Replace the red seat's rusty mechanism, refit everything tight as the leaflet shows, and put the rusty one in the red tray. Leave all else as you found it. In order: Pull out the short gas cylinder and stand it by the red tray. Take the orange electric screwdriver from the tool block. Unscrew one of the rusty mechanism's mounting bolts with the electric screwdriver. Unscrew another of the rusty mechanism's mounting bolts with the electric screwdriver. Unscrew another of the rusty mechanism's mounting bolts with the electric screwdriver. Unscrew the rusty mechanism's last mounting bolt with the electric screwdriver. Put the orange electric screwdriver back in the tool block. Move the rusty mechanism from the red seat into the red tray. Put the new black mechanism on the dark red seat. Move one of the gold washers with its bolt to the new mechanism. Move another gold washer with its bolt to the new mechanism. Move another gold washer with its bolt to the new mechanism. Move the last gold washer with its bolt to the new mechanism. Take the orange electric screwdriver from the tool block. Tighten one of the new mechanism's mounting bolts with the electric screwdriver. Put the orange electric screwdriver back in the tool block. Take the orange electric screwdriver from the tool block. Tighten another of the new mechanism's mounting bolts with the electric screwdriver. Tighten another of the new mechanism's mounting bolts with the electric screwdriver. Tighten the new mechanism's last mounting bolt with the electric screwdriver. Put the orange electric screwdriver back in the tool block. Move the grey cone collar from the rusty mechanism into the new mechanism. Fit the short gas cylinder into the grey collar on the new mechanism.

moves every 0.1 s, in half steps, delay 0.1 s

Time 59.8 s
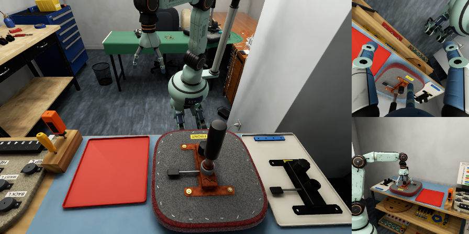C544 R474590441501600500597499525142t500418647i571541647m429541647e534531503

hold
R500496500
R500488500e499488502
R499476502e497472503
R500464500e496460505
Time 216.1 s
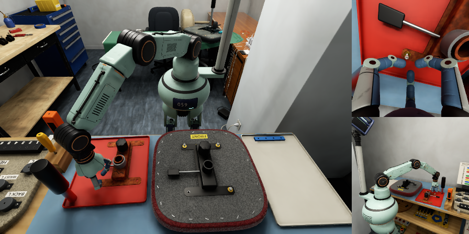C544 R426658331501600501599499490022t500481632i516510632m484510633e470553393

hold
hold
R502514501
R500528503500502503500
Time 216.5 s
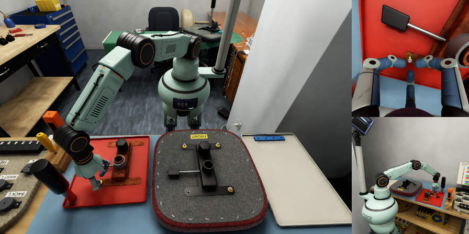C544 R425660331501600500600499491022t500481632i516510632m484510633e468555393

R500530500
R500524500500500500500
R500518500
R500516500
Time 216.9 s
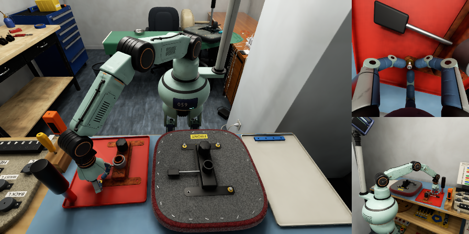C544 R425666331500600500599500490022t500481632i516510632m484510633e468559392

R500514500
R500512500
hold
Rm499500501
Rt500500501i501500501
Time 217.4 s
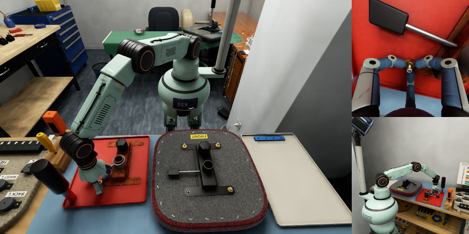C544 R425668331500600500599500490021t500481632i516509632m484510632e468561392

hold
Rt500505501i497498501m503497501
R500504500
R500502497i496498500m504497500
Rt500504500i496498500m504498500
Rt500500499i498499499m502499499
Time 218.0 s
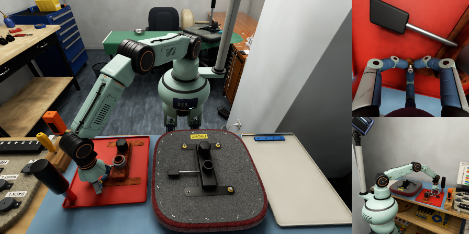C544 R425668331500600500599500490014t500486633i514508633m487507633e468561392

R500500500t500502498i496498497m504498497
R500498500
R500494500
R500492500i496498497m504498497
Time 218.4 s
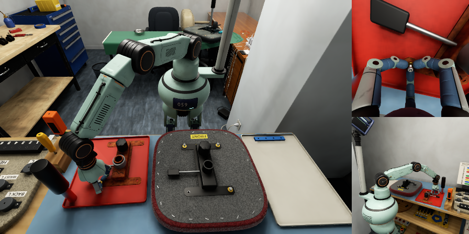C544 R425667331500600500599500490013t500486632i513507632m487507632e468561392

R500490500t500503498i495497497m505497497
R500488500t500504497m505497496
R500488500i494496496m506497496
R500490500
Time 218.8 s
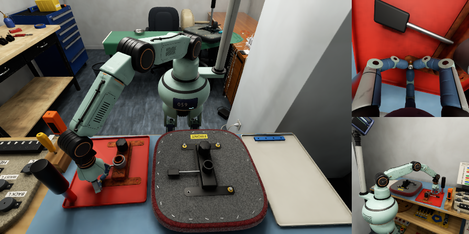C544 R425665330500600500599500490013t500486632i513507632m487507632e468559392

hold
R500498500
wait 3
R506472499
R517446498
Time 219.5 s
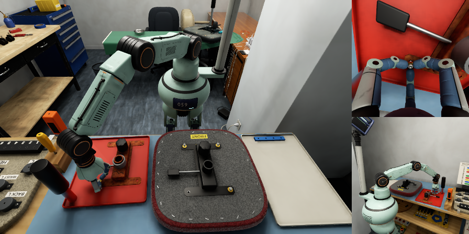C544 R425664330500600500599500490013t500486632i513507632m487507632e468558393

R550448493500502500500
R582470485500506500500
R602478481500506500500
R601478482501504498500
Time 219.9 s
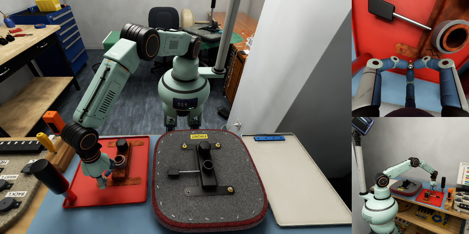C544 R435654329500600500599500488013t500486632i513507632m487507632e475547393

R601476482501504498500
R601478482500506500500
R603478482500506500500
R603478482501504498500
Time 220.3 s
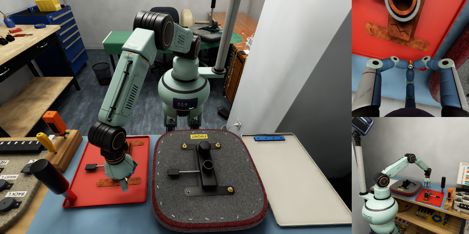C544 R457650325499600500599501484013t500486632i513507632m487507632e487539391

R605478481501504498500
R602480481500506497500
R602482481500506497500
R602484484500504500500
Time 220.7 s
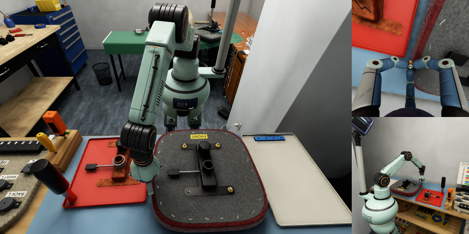C544 R480645320500600500598500480013t500486632i513507632m487507632e499534390

R605486483500504500500
R601486482501506498500
R593486482500506497500
R580492486
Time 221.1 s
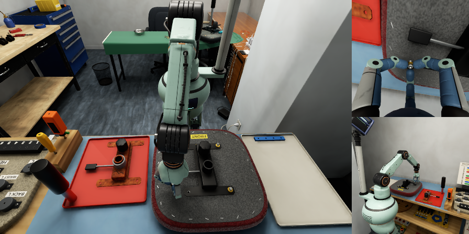C544 R502642317499600500597501476013t500486632i513507632m487507632e510532389

R549512491500502500500
R524528496
R507524498
R498506499498500499500
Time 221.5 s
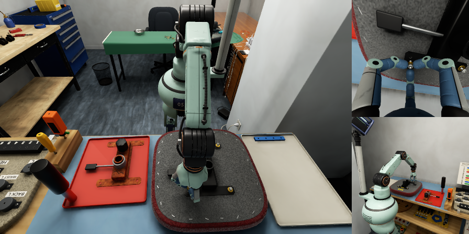C544 R514644315499600501597501474013t500486632i513507632m487507632e516535388

Rm506496496
hold
hold
R499506507
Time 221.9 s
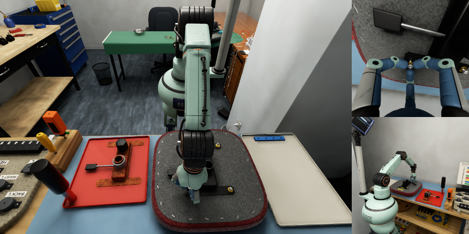C544 R514645314500600500597500474013t500486632i513507632m487507632e516535387

R498510512
R499512504
R501510496
R501508493
